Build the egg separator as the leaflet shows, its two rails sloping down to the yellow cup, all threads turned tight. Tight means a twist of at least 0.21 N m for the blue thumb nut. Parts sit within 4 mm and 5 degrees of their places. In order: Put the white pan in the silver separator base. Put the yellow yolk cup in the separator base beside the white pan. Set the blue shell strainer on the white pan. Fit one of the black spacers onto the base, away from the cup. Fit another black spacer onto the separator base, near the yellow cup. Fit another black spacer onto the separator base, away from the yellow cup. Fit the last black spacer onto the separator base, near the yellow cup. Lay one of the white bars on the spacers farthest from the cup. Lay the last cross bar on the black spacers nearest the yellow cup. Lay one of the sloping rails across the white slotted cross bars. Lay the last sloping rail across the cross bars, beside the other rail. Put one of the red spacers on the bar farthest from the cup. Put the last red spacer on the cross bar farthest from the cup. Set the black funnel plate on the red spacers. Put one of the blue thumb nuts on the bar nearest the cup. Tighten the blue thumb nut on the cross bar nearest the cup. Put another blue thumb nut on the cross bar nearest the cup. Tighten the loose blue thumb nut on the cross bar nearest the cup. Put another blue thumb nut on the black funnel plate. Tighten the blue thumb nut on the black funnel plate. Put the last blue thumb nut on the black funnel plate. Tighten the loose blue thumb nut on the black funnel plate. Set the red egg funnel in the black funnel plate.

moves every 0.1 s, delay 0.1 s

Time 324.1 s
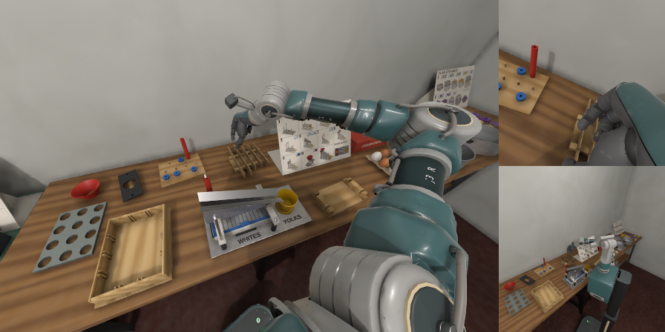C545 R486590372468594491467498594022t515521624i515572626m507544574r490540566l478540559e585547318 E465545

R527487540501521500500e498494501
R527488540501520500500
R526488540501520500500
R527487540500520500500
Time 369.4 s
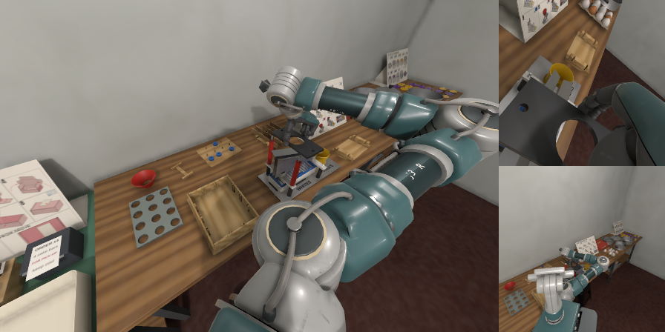C545 R538588370500600500583500556075t515503625i524594626m507594625r490543556l478542551e585541308 E435545

hold
hold
hold
hold
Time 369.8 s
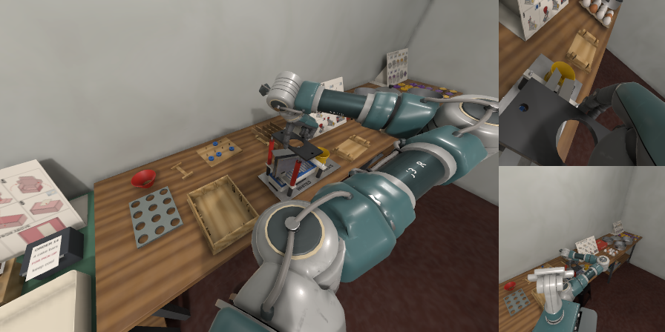C545 R538590370500600500583500556075t515503625i524594626m507594625r490543556l478542551e585540308 E435545

hold
R497500500
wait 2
Rt499515500i500494500
hold
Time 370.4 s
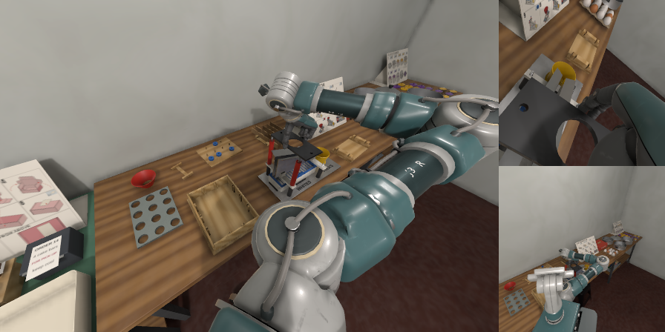C545 R537590370500600500583500556075t515503625i524594626m507594625r490543556l478542551e585540308 E435545

hold
R493501501501500500500
R488502502e493493509
R486503503501499499500e492490510
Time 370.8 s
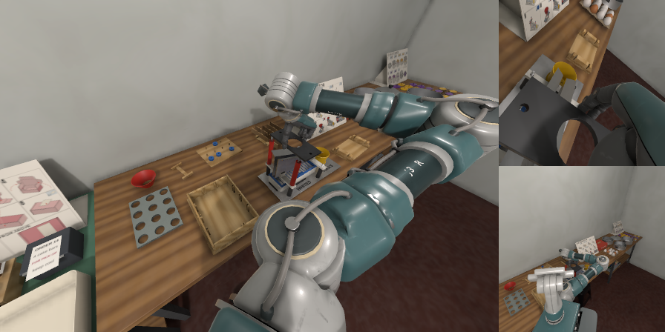C545 R536590370500600501583500556075t514503624i524594626m507594625r490543556l478542551e584540309 E435545

R489503502e493490508
R491502501e495492506
R492501501501500500500t501516501e494492506
R492501501e493492506
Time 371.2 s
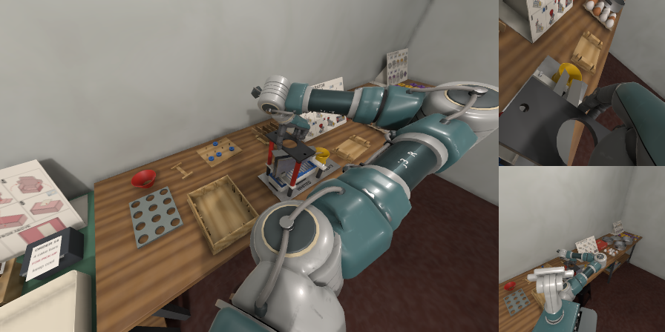C545 R532592371501600501582499557075t514503625i524594626m507594625r490543556l478542551e582536312 E435545

R492502501501500500500e495493505
hold
hold
hold
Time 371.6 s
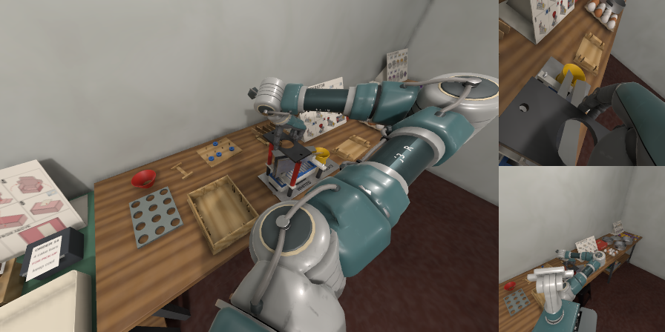C546 R530593372501600502582498557075t515503625i524594626m507594625r490543556l478542551e580534314 E435545

hold
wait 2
R499500500499500499500e497495502
R499500500498500499500e495491502
R498501499e495490502
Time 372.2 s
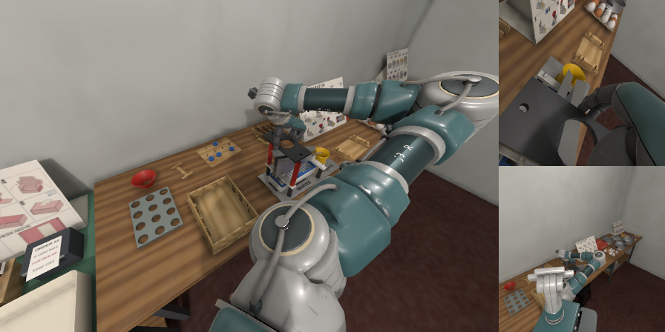C545 R530593372501600501582498557075t515503625i524594626m507594625r490543556l478542551e579533314 E435545

R499501499499500500500e496493501
R499501499
R500502499
R499502499
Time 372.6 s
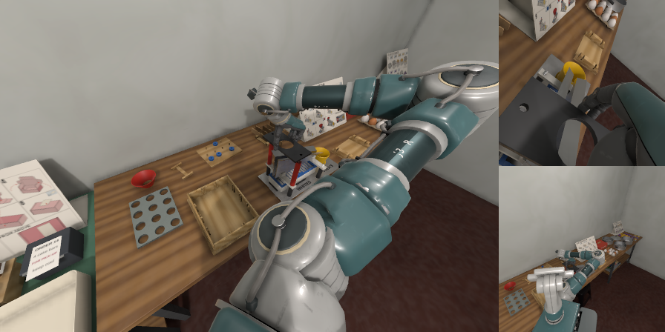C545 R530593372502600500582499557075t515503625i524594626m507594625r490543556l478542551e578530315 E435545

R499502499
R499503499t502516500i499494501
R499504499
R499505499
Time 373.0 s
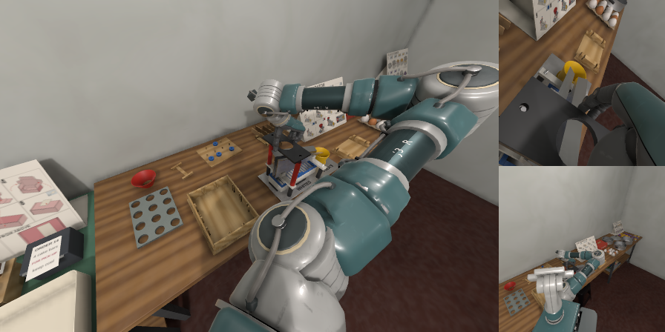C545 R530595372501600500582499557075t515503625i524594626m507594625r490543556l478542551e578530315 E435545

R499505499
R499504499
R499504499
R499504499
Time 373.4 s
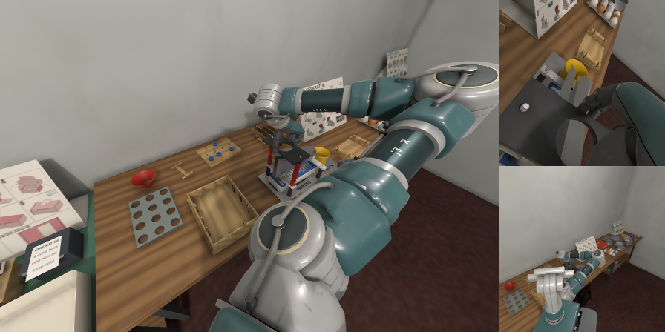C545 R530597372501600500582499557075t516504625i523594626m507594625r490543556l478542551e577530315 E435545

R499503499t500515500
hold
R499500499
hold
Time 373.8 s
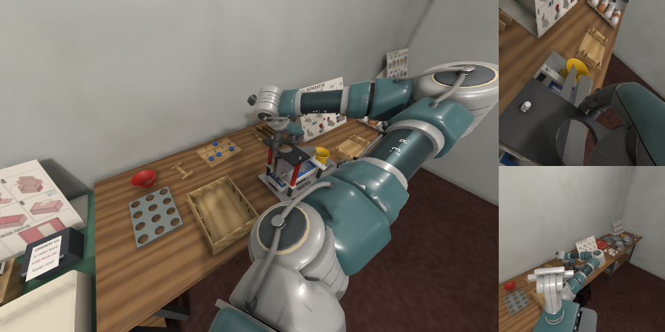C545 R530598372501600500582499557075t516504625i523594626m507594625r490543556l478542551e577530316 E435545

hold
R500499499
R501498498502499501500
hold
R501498498502500501500
R500499500t499515500
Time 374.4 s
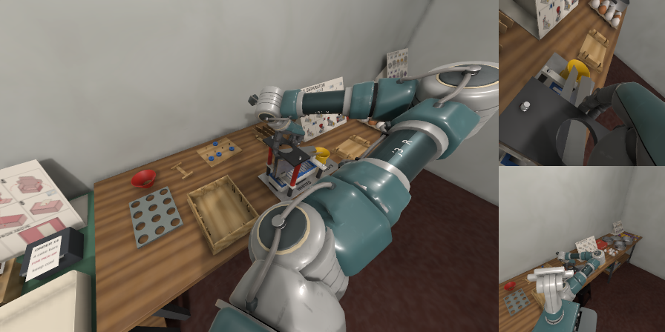C546 R530598372501600501582499558075t516504625i523594626m507594625r490543556l478542551e578530314 E435545

R498500500
hold
R498500499
R499500498
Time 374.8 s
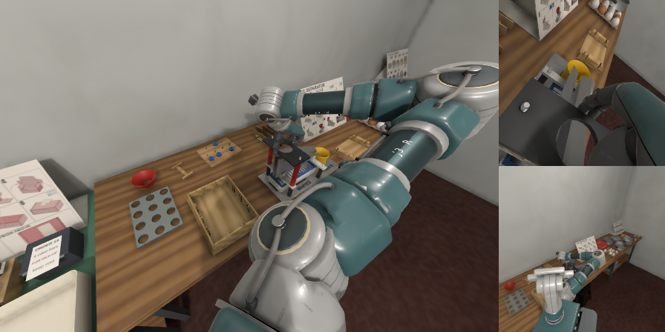C545 R530598372500600502582499557075t515503625i523594626m506594625r490543556l478542551e578530314 E435545

R499500497
hold
R500499499
hold
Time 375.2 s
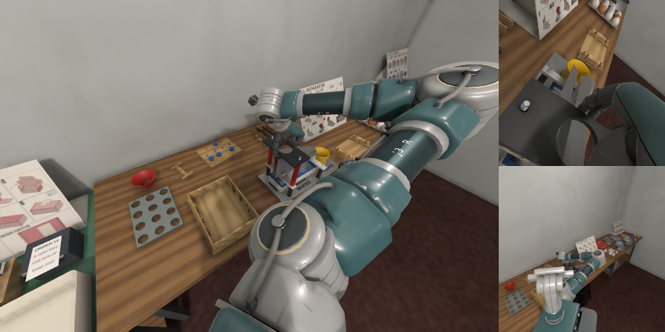C545 R530598372500600502582499557075t515503625i523594626m506594625r490543556l478542551e578530314 E435545

hold
R499500499
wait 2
R499501500
R499502500
hold
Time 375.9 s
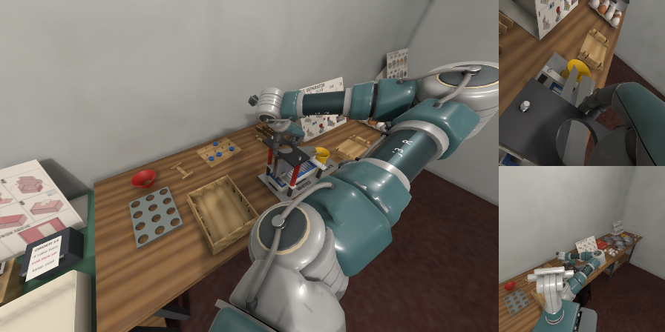C545 R530599372500600502582499557075t515503625i523594626m506594625r490543556l478542551e578530314 E435545

hold
hold
R500500499t500508500i500497500m500496500
Rt501500500i500499500m500499500
Rt500499500i500501500m500501500
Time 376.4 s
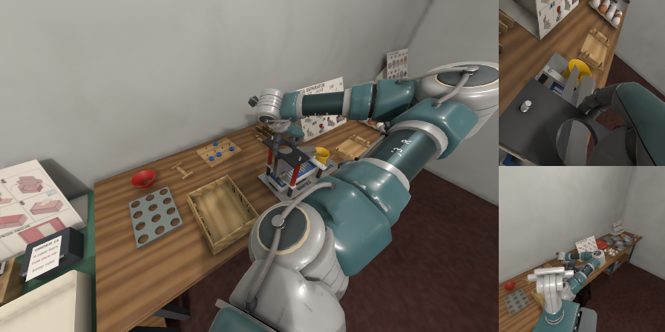C545 R530599372500600502582499557076t515503625i523594626m506594625r490543556l478542551e578530315 E435545

R499499499t500499500i500502500m500502500
Rt500499500i500503500m500503500
Rt500498500i500503500m500503500
Rt500492499i500507499m500508500r500498503l501498502
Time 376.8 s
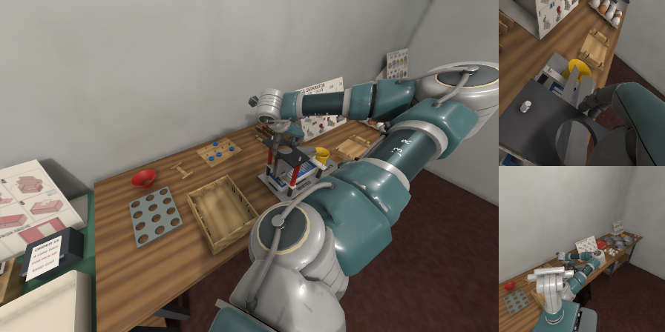C545 R530599372500600502582499557081t515501625i524597626m507596625r490543556l478542551e578530315 E435545

Rt500492499r500497504l500499503
Rt500493499i500503500m500504500r500500505l501498505
Rr500499504l500499504
Rr500500502l500500502
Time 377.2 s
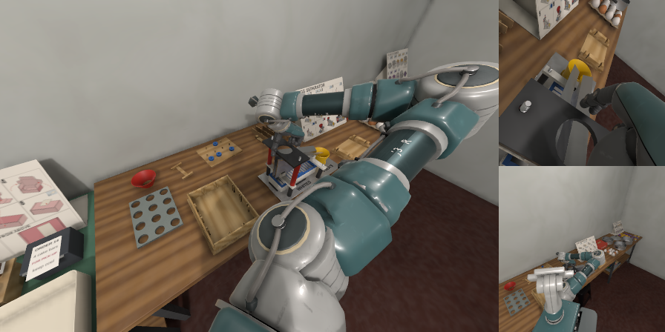C545 R530599372500600502582499557096t515492624i524603625m507603625r490541561l478540555e578530315 E435545

Rr500500502l500500502
Rr500500502
Ri500501500r500499503
R499499499r500500502l500500501
R499497499r500500502
R499484498l501500501
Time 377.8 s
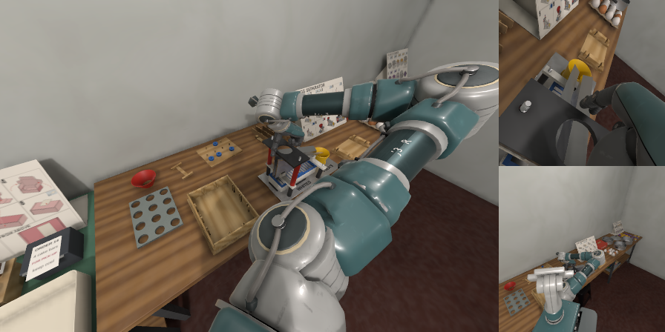C545 R530599372500600502582499557096t515491624i524602625m507603625r490540565l478540558e578530315 E435545

R499464498e504497493
R499460498e504498494
R500476499499500501500
R500493500l500499501
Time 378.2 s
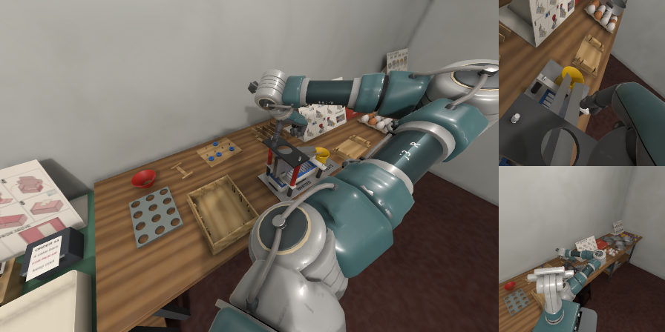C545 R530587372500600502582499557096t515491624i524602625m507603625r490540566l479540559e579529313 E435545

hold
hold
hold
Rt500499500i499501499m499494500
Ri496502499m498475494
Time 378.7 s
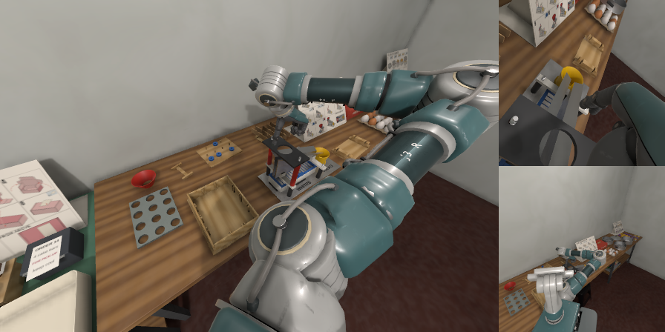C545 R530587372499600501582500557096t515491624i524602625m507603625r490540566l479539560e579529312 E435545

Rt500498499i493504498m498451475
Ri493505498m500451455
Rt500498499
Rm501491480
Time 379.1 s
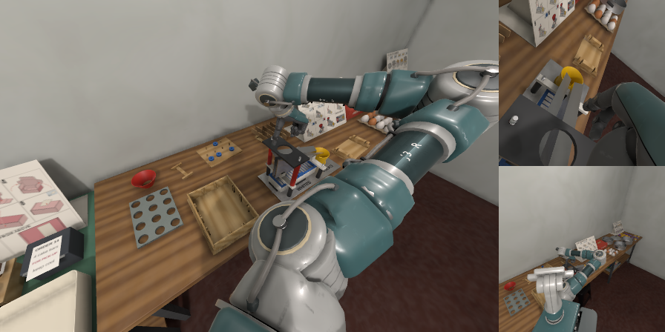C545 R530587372499600501582500557073t515489623i517603625m505553599r490540566l479539560e579529312 E435545

Rt500499500m501498493
Rm501499494
hold
Rm500500498
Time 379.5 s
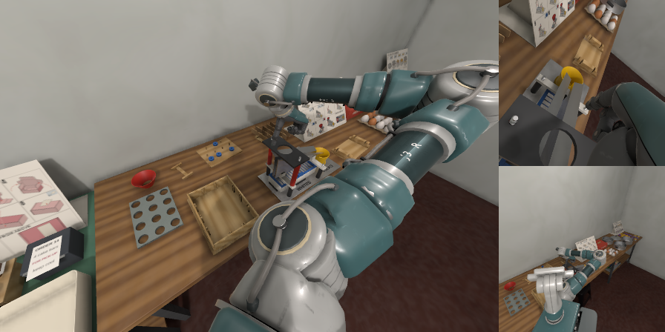C545 R530587372499600501582500557072t515487623i515605624m506544577r490540566l479539560e579529312 E435545

hold
Rt500503501i500499500
R493494509500496502500t500511502i500494502
R483485525498489505500t500516501i500489501
R475478537497484508500t500514501i500485501
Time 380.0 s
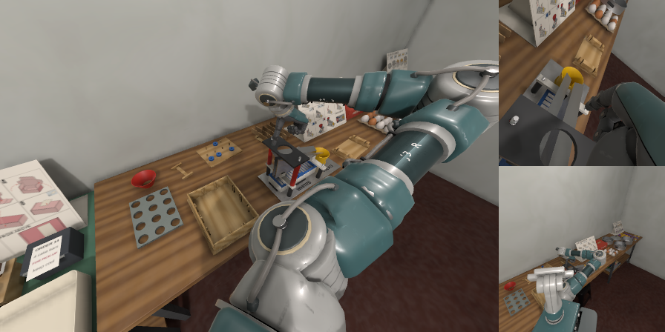C545 R529586373499600501581500559067t515492624i515603624m506543575r490540566l479539560e579529313 E435545

R473476541496482509500t500510500i500489500
R472476541497482509500t500511500i500490500e485516525
R472476541497482509500t500512500i500489500
R469479541499485509500t500504500i500494500
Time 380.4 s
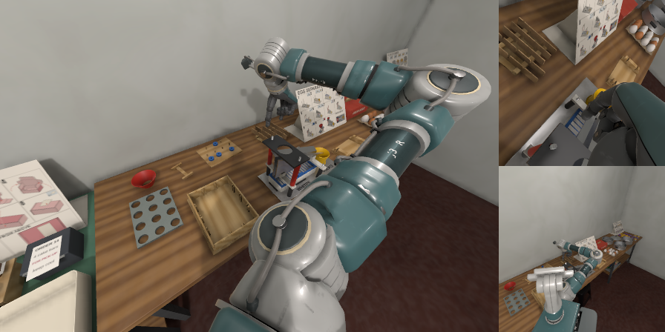C545 R519577389488599494564512575041t515508625i515587626m506543575r490540566l479539560e574533321 E435545

R466482542500490507500t500504500i500496500m500500499r500500499l500500499
R462489541503497505500t500499500i500498500m500500499r500500499l500501500
R458496538505505502500t500502500i500497500m499500500r499500500
R457502534507512500500t500504499i500494499m499500500r499500500
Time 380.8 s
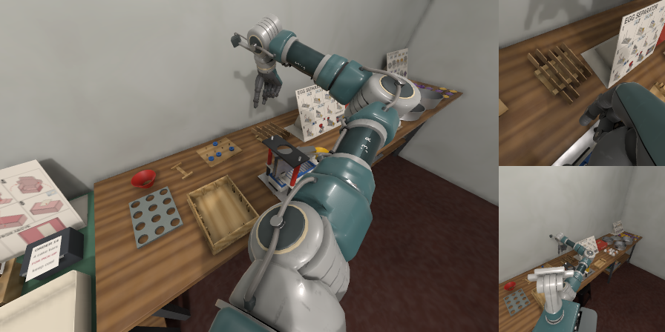C546 R505570406479597490551519584031t515515625i515579626m506544574r490540566l479539559e562540334 E435545

R458507530508517498500t501511498i501488498m500500497r500500498l500500498
R460510528509519498500t500502500i500497500m501500500r501500500l500499500e429551530
R460511527509520497500t500497501i500504501e428536520
R461513525509519497500m500500502r500500501l501500501e437514513
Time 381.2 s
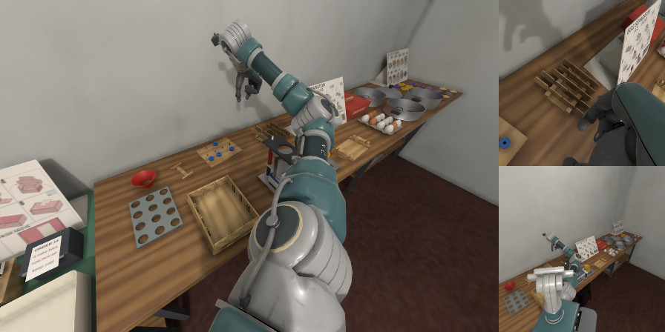C546 R489572420479598504567511574020t515522624i516570625m506543572r490540565l478539559e537559348 E435545

R462521524509519497500e446503507
R470532520509516497500e462501503
R480543514507511498500e479503501
R492552507504506499500e495507500
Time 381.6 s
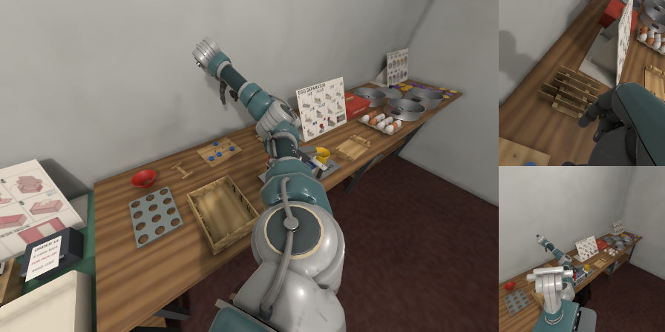C546 R475581431485597518583502556028t515517625i515576626m506543574r490540566l479539560e516562352 E435545

R499556502e504510499
R501558499e505515498
R501557498
R501557498
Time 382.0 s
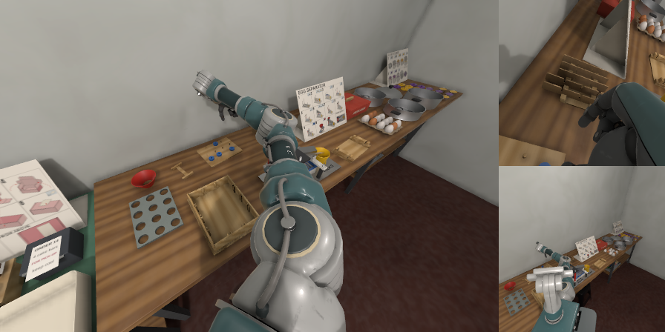C546 R472604433487597522586500552028t515517625i515577626m506543574r490540566l479539560e517566351 E435545

R501557499501500500500
R501552499
R501545498
R501535498
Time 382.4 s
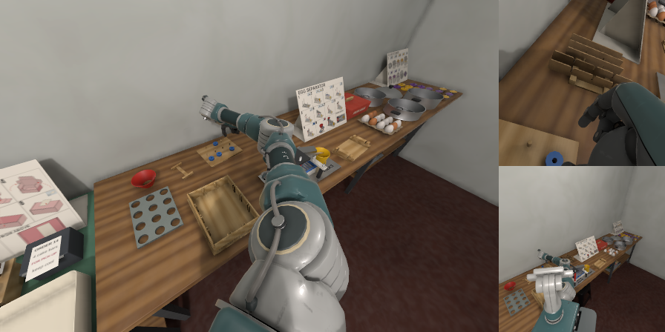C546 R472627434487597522585499552028t515517625i515577626m506543574r490540566l479539560e516573350 E435545

R501528498
R500518498
R501508498
hold
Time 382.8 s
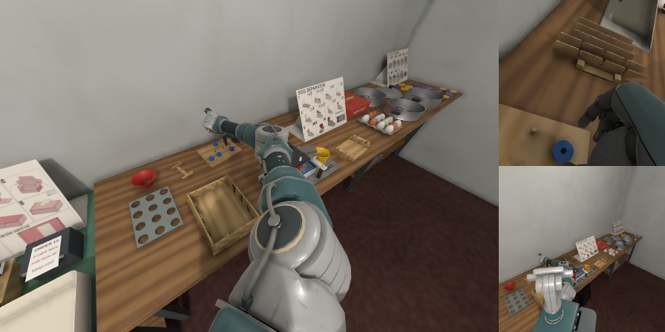C546 R472640433487597522585500552028t515517625i515577626m506543574r490540566l479539560e514578349 E435545

hold
hold
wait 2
R501498497
hold
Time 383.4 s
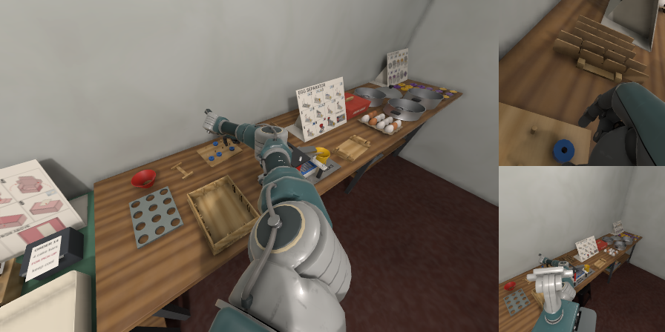C546 R472640433487597522585500552028t515517625i515577626m506543574r490540566l479539560e514578349 E435545

hold
hold
R499508501
R498517504
R498520503
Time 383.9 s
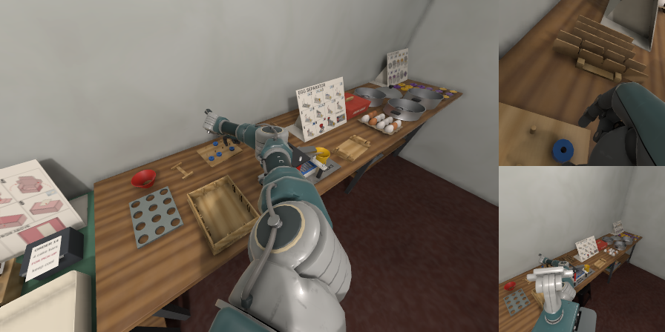C546 R472641434487597522585500552028t515517625i515577626m506543574r490540566l479539560e513578349 E435545

R500516500
R501513498
R501512497
R501507498
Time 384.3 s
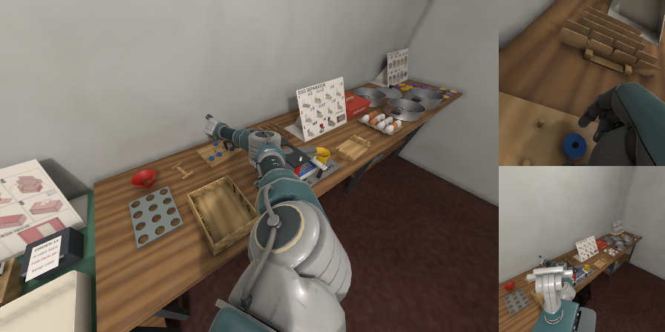C546 R472648435487597522585500552028t515517625i515577626m506543574r490540566l479539560e509581348 E435545

hold
R501499498
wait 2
Rt500508500i500494500
Rt500514500i500488500
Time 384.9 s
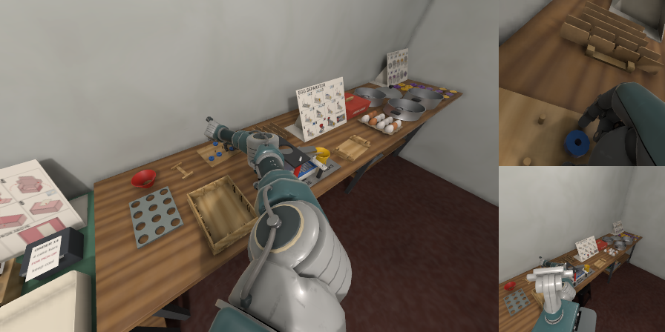C546 R472651435487597522585500552028t515517625i515577626m506543574r490540566l479539560e508582348 E435545

Rt500514500i500487500
Ri500490500
Rt500505498i500495498l500500499
Rt501510496i501490496m500500497r500500497l500500498
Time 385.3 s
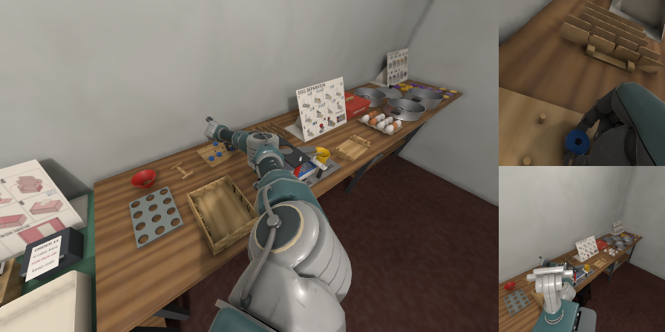C546 R472651435487597522585500552012t515528626i515567627m506543574r490540566l479539560e508582348 E435545

Rt501515495i502486495l500500497
Rm500500497r500500497
Ri502486496m500500497r500500497l501501497
Rm500500497r500500497
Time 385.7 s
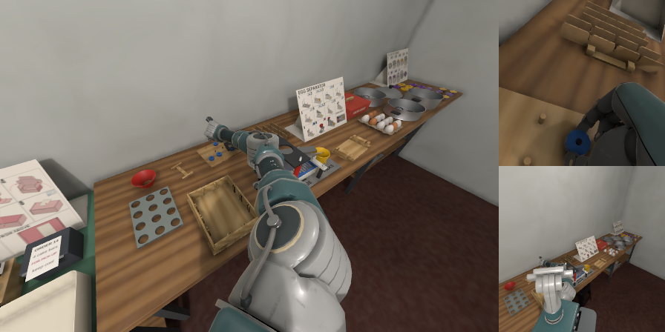C546 R472651435487597522585500552011t515528624i515566625m506544571r490540563l479539557e508582348 E435545

Rm500500497r500500497l501501498
Rm500500497r500501497l500500498
hold
R501497498m500500497r500501498l500500498
